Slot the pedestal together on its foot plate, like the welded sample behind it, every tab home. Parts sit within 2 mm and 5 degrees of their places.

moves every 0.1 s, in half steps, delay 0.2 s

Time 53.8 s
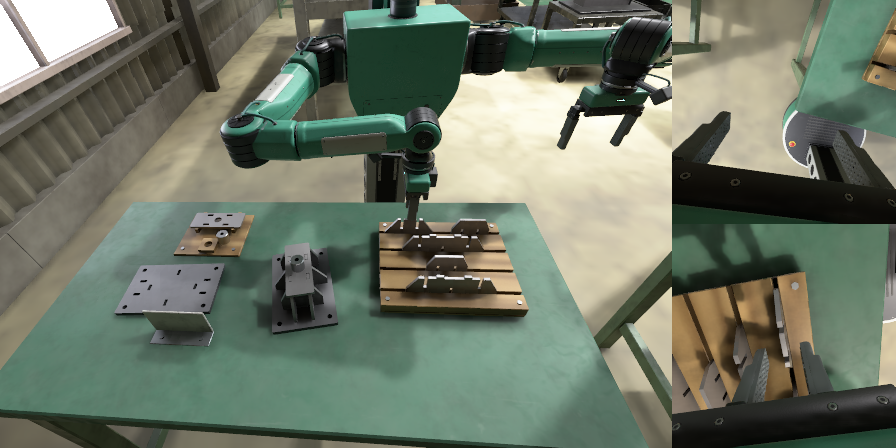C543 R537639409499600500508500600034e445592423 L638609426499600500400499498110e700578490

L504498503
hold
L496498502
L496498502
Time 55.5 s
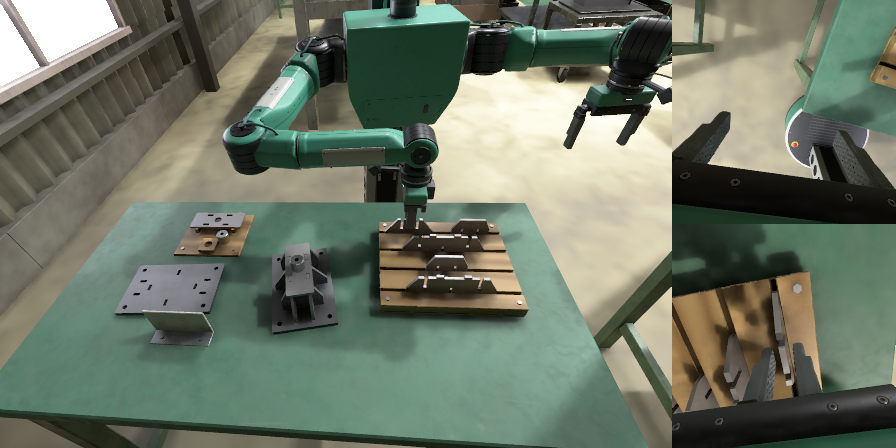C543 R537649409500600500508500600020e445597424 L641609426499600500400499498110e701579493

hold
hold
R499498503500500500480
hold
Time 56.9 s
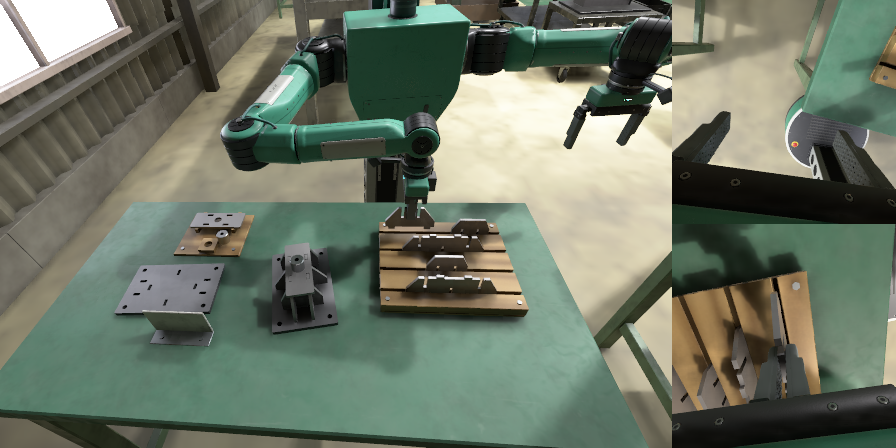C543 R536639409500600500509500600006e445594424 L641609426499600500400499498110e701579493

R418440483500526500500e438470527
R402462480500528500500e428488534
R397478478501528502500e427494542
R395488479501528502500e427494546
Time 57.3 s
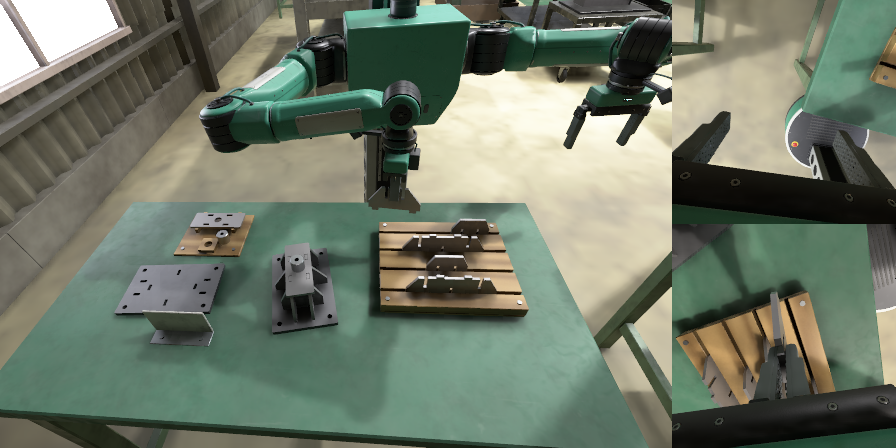C543 R523624406500600500526500597006e436584427 L641609426499600500400499498110e701579493

R395492479500526500500
R394496482498526501500
R393498480498526501500
R395498479500526500500
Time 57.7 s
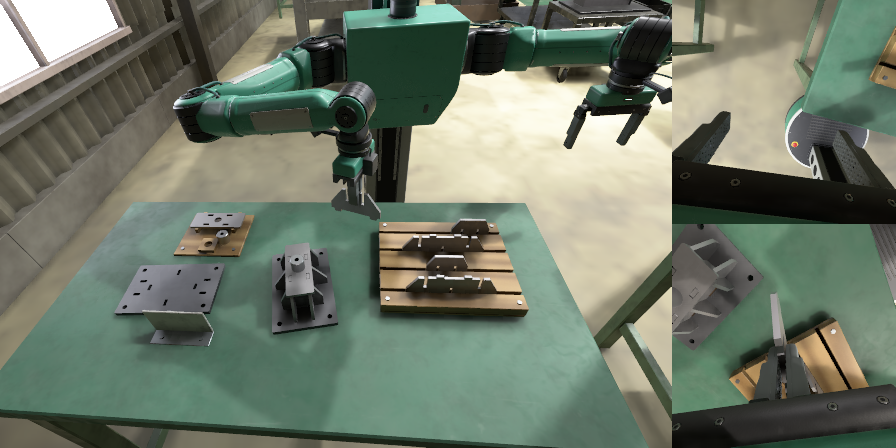C543 R500622401500600500545500589006e419583438 L641609426499600500400499498110e701579493

R395496479500528500500
R395496479501528502500
R395496479501526502500
R395498479498526501500
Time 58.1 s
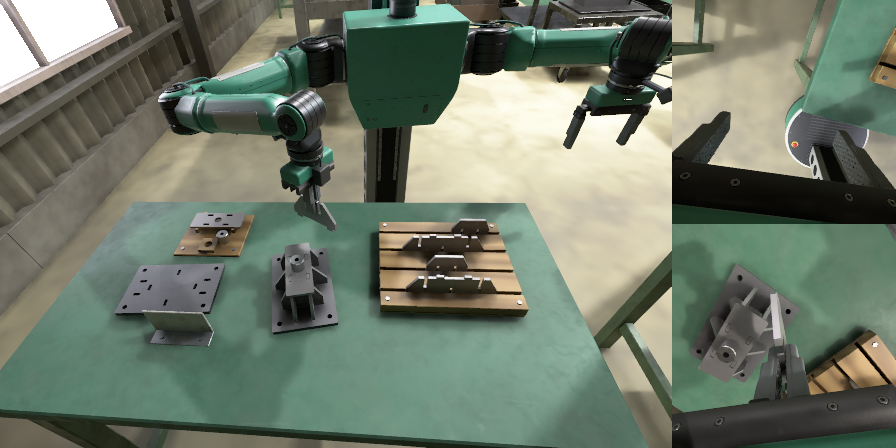C543 R477622396500600500563500578006e405584450 L641609426499600500400499498110e701579493

R395498479498528501500
R395496479500528500500e473494536
R397496478500526500500e479492533
R398496480498526501500
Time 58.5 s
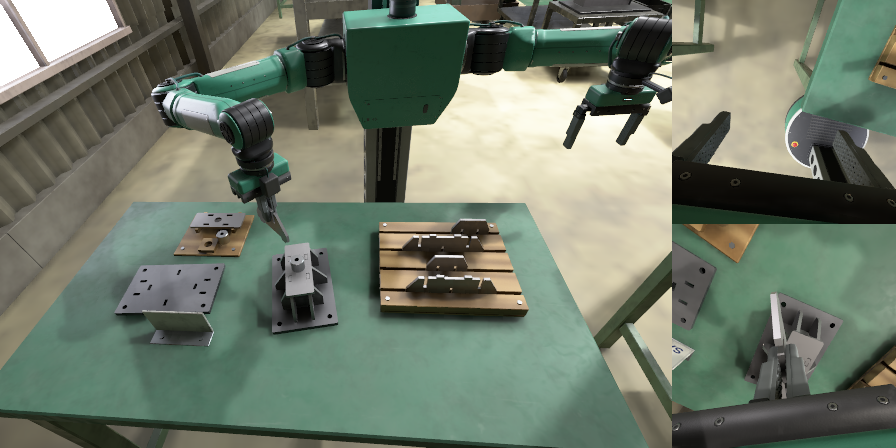C543 R454622391500600500578500563006e397585461 L641609426500600500400500498110e701579493

R396496481499528503500
R395496479501528502500
R397500478500526500500
R398502480498526501500
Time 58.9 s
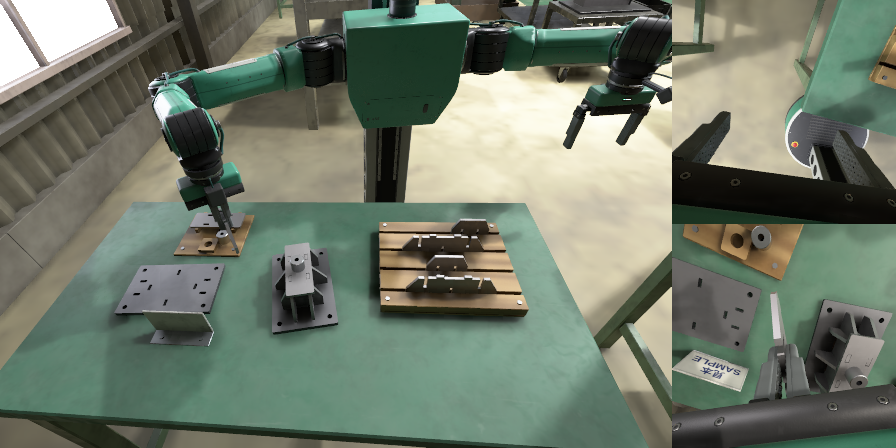C543 R430622386500600500589500545006e392584468 L641609426500600500400500498110e701579493

R398506480498526501500
R400512479500528500500
R402526480501528502500
R415540483499526503500 L501498502
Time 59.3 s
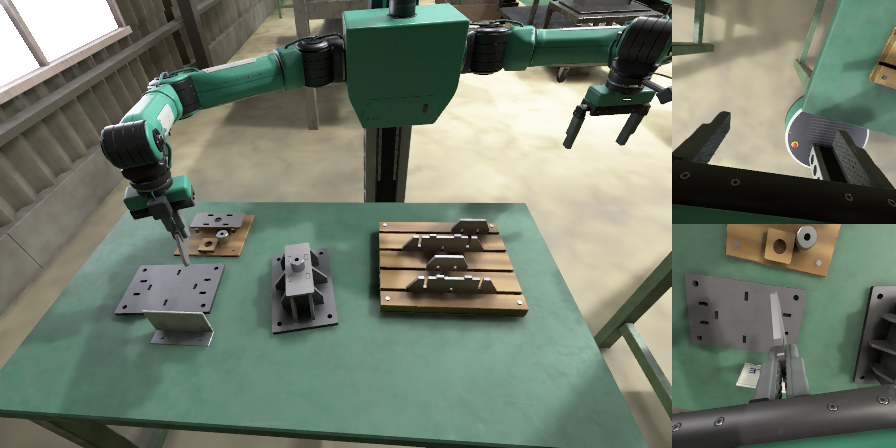C543 R407623381500600500596499526006e391584471 L641609426500600500400500498110e701579493

R445560490498524501500
R476574497498522501500e502514495
R496570500499518503500
R503554501501514502500
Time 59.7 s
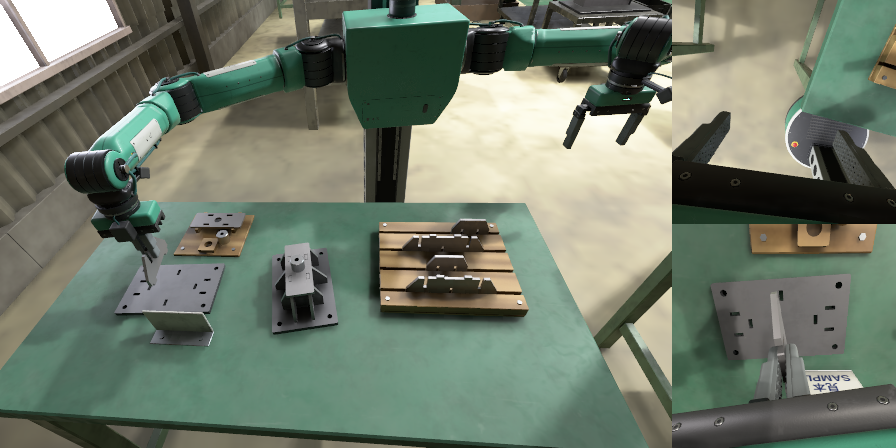C543 R391635377501600501600499507006e391587470 L640609426500600500400500498110e701579493

R504538503500508500500
R502526504
R502510504
hold
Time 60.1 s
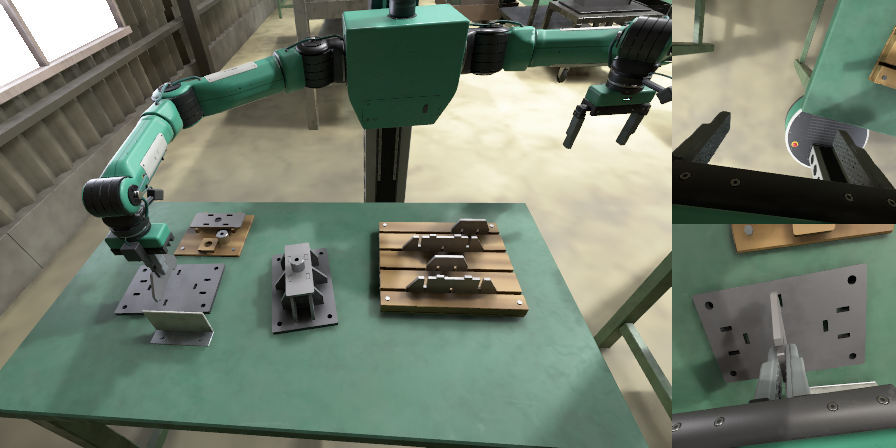C543 R391647377500600501600500498006e391590470 L641609426500600500400500498110e701579493

R503496501
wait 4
R504494503500502500500
hold
hold
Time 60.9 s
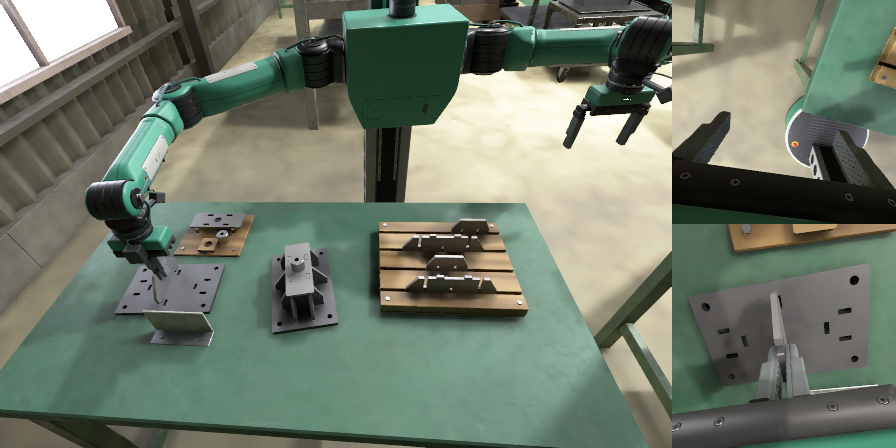C543 R391648377500600501600500498006e391591470 L641609426500600500400500498110e701579493

hold
R501498502
R501502502
R501506502
R501506502
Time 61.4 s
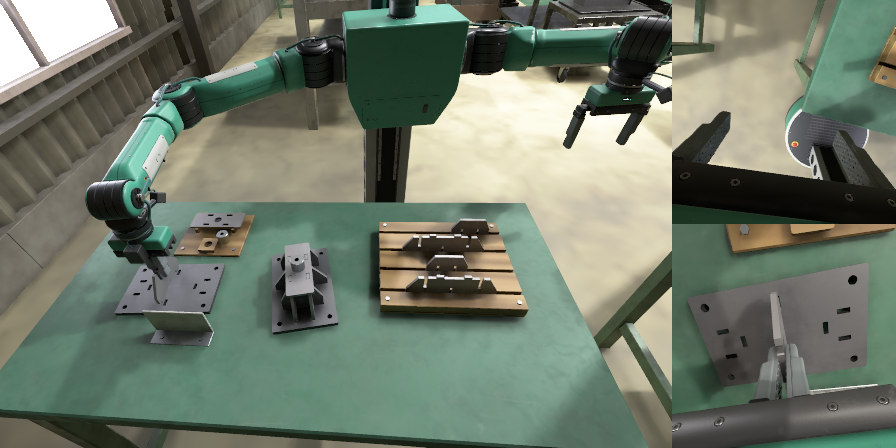C543 R392648377500600501600500497006e391591470 L641609426500600500400500498110e701579493

R502506504497500499500
R502504504
R499504503
R501506502
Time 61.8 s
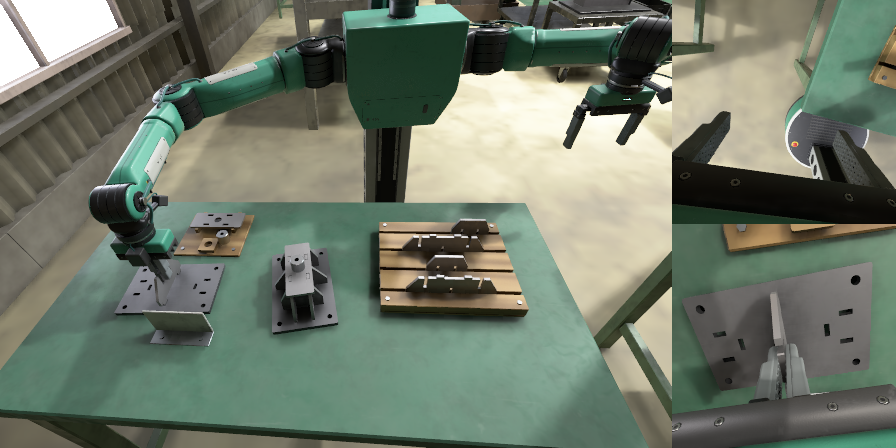C543 R392651377500600500600500497006e391591471 L641609426500600500400500498110e701579493

R501506502
R501508502
R501510502500500500500
R501512502
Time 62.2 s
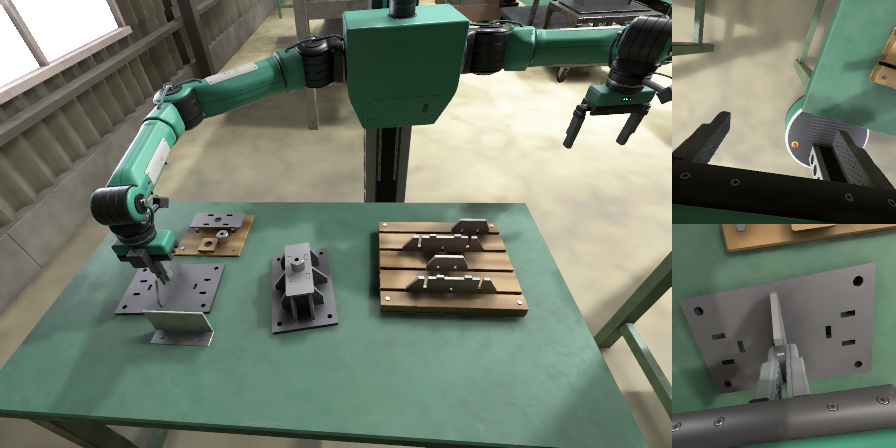C543 R392652377500600500600500497006e391592470 L641609426500600500400500498110e701579493

R501514502
R501516502
R501516502
hold
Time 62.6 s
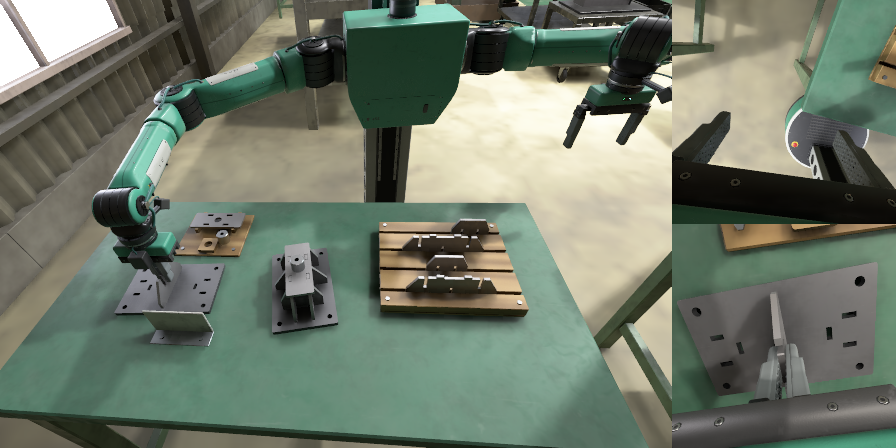C543 R392653377500600500600500497006e392592470 L641609426500600500400500498110e701579493

hold
R501512502500500500514
R501504502
R499494503499500498500
R500484504
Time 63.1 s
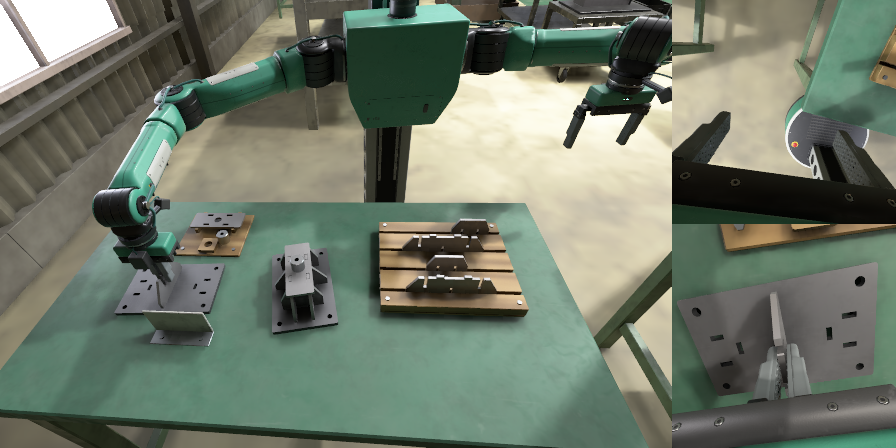C543 R392654377500600500600500497018e392592470 L641609426500600500400500498110e701579492

hold
R501494502
hold
hold
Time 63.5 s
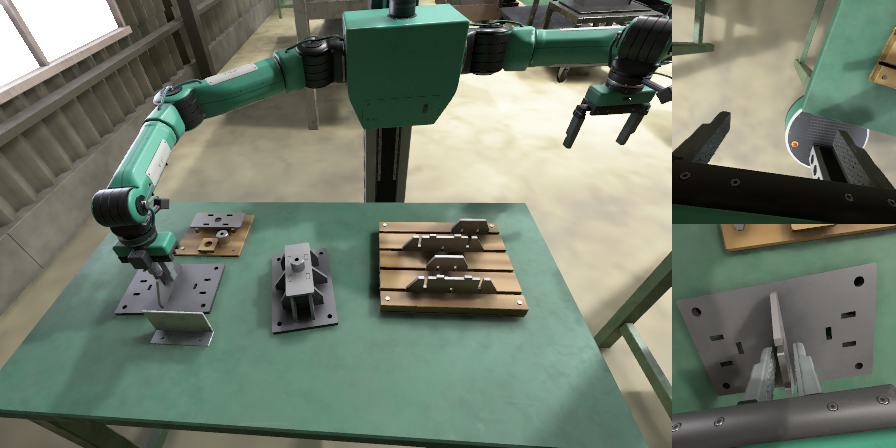C543 R392653377500600500600500497020e391592470 L641609426500600500400500498110e701579493

R501470502
R503440501500498500500
R514418502500490500500
R531410500500482500503
